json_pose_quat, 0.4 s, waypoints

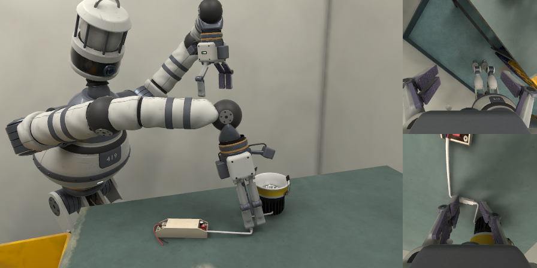R 627 -51 824, 25 -2 -97, -65 74 -18, 46. L 395 176 1046, 0 0 -100, 0 -100 0, 120. Camera 911 -605 1220, -56 77 -31, 82 58 -6
{"right": {"position": [0.627, -0.051, 0.824], "rotation": [0.113, -0.360, 0.925, -0.052], "gripper": 0.046}, "left": {"position": [0.395, 0.176, 1.046], "rotation": [0.000, -1.000, -0.001, 0.000], "gripper": 0.120}}

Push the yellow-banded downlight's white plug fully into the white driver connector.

{"right": {"position": [0.617, -0.055, 0.878], "rotation": [0.129, -0.359, 0.924, -0.040]}}
